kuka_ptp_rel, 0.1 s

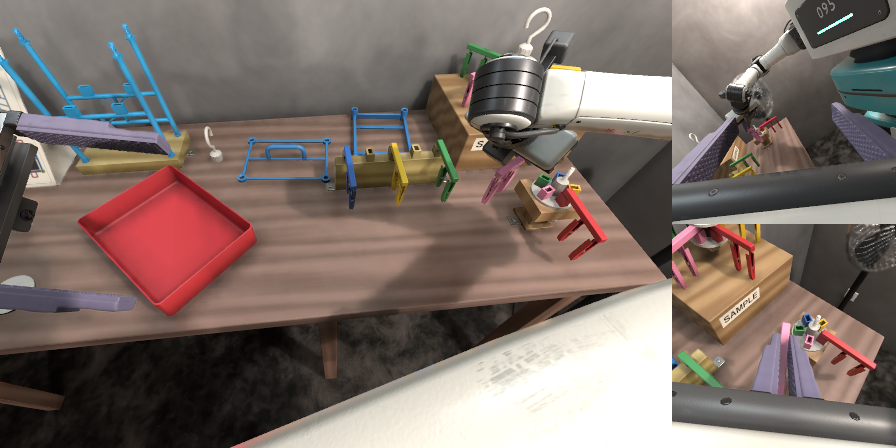R joints 81 69 -88 126 -136 115 121, 418 -468 185, 23 -71 -67, -96 -30 -1, 11. L joints 35 38 -20 102 -45 89 -83, 351 83 325, -40 -92 -7, -83 39 -40, 128. Torso joints 372. Base. Head -20 53. Camera 140 -25 533, 57 -20 -80, -34 -94 0

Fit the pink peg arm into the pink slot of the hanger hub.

R: PTP_REL {A1 0.31, A2 0.88, A3 -2.24, A4 -1.58, A5 0.84, A6 -0.50, A7 2.90}
R: GRIP(0.0)
L: PTP_REL {A1 0.05, A2 0.01, A3 0.02, A4 -0.04, A5 0.05, A6 0.02, A7 0.04}
